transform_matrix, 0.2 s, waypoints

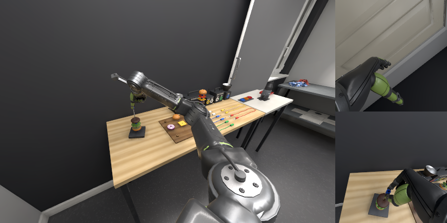R 604 -389 211, 30 18 -94, 56 -83 2, 5, tips 15 28 125, 17 51 126, 7 43 70, -10 41 62, -21 39 57. L 454 289 475, 96 -25 12, -23 -96 -16, 96, tips 15 12 123, 21 -106 124, 4 -106 125, -13 -107 122, -28 -104 102. Base. Head -50 31. Camera 80 -70 520, 55 -66 -52, -77 -64 0
right matrix: 0.771 0.563 0.296 0.604 0.535 -0.826 0.178 -0.389 0.345 0.021 -0.938 0.211; gripper: 0.005; thumb: 0.015 0.028 0.125; index: 0.017 0.051 0.126; middle: 0.007 0.043 0.070; ring: -0.010 0.041 0.062; little: -0.021 0.039 0.057
left matrix: -0.155 -0.233 0.960 0.454 -0.121 -0.960 -0.253 0.289 0.981 -0.155 0.120 0.475; gripper: 0.096; thumb: 0.015 0.012 0.123; index: 0.021 -0.106 0.124; middle: 0.004 -0.106 0.125; ring: -0.013 -0.107 0.122; little: -0.028 -0.104 0.102
base: 0.000 0.000 0.000
head: -0.877 0.543

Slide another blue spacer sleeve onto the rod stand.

right matrix: 0.771 0.563 0.296 0.602 0.535 -0.826 0.178 -0.390 0.345 0.021 -0.938 0.198; gripper: 0.000; thumb: 0.016 0.034 0.124; index: 0.017 0.050 0.125
left matrix: -0.156 -0.233 0.960 0.454 -0.120 -0.960 -0.253 0.289 0.980 -0.155 0.122 0.475
head: -0.875 0.544
